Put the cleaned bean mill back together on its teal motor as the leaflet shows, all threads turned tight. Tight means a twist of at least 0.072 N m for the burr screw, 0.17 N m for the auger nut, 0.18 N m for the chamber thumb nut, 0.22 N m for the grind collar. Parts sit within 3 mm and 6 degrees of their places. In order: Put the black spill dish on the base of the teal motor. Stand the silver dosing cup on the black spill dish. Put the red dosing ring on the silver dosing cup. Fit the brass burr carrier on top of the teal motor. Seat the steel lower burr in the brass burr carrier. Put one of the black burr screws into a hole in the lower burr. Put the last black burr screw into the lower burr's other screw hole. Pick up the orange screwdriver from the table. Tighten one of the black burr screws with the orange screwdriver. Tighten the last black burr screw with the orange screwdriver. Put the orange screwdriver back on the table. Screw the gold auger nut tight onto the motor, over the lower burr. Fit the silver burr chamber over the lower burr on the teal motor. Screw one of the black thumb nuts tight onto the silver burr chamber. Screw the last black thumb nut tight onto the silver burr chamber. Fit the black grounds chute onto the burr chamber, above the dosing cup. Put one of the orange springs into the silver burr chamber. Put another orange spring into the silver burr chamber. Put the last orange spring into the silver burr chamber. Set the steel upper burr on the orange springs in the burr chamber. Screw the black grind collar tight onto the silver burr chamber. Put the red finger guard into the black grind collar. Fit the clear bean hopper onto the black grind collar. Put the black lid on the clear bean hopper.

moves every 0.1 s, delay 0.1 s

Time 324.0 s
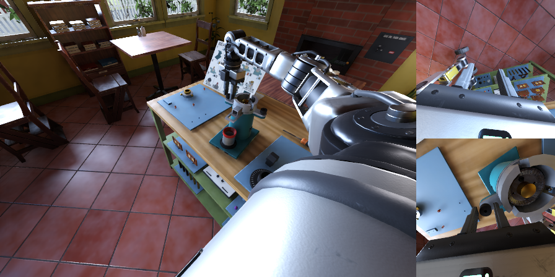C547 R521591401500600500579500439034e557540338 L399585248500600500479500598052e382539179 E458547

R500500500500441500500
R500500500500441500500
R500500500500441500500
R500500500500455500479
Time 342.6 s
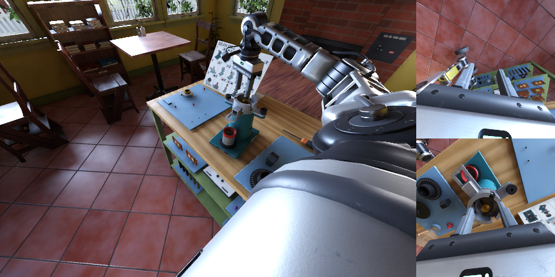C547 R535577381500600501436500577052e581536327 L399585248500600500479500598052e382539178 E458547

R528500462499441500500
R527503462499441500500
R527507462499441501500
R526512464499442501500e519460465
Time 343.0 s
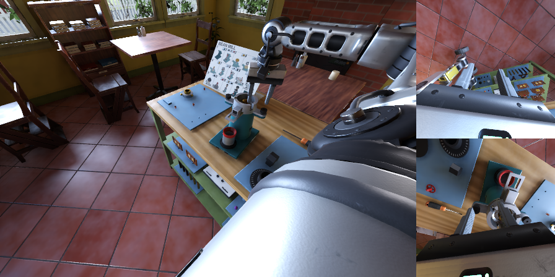C547 R548579363500600500401500488052e595515312 L399585248500600500479500598052e382539179 E458547

R524518467500442500500e514473470
R520526472500442500500
R517532477499442500500
R515537480499441500500
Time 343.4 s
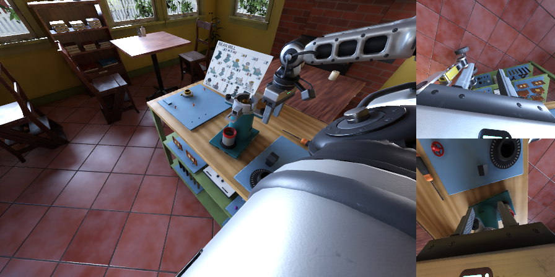C547 R556590352500600500437500422052e599506302 L399585248500600500479500598052e382539179 E458547

R514540481500441500500
R514541481500441500500
R514540481500442500500e500504502
R513537483500447500500e500507504
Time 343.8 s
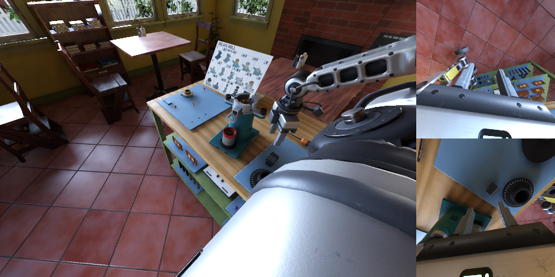C547 R562607344500600500521500402052e599507302 L399585248500600500479500598052e382539179 E458547

R510531486500454501500
R506518491500472500500
hold
R500500500500499500500
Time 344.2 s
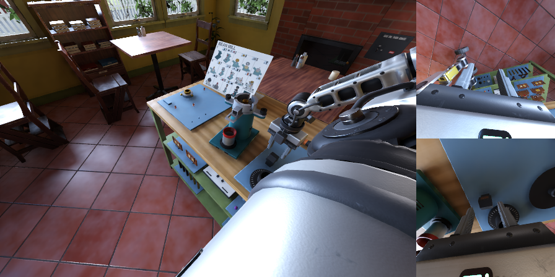C547 R565616340500600500561500420052e599508304 L399585248500600500479500598052e382539178 E458547

hold
hold
R499510500500502500500
R499520499500503500500
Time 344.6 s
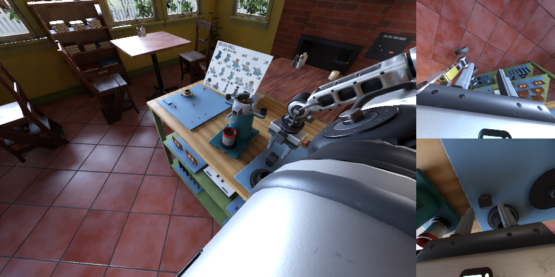C547 R565619340500600500559500419052e599509305 L399585248500600500479500598052e382539179 E458547

R499523499
R500520500
R500513500
R500505500500500500471
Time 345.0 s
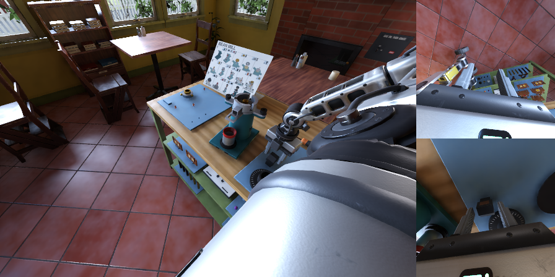C547 R565626340500600500558500419052e597514309 L399585248500600500479500598052e382539178 E458547

R500501500
hold
R500500500
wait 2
R500493500
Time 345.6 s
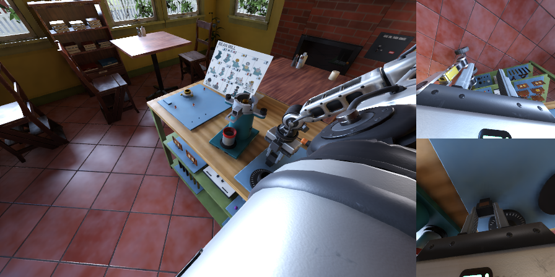C547 R565626340500600500558500419033e597514309 L399585248500600500479500598052e382539179 E458547

R499485501
R494473504500499500500
R488463508500498500500
R480457513500496500500
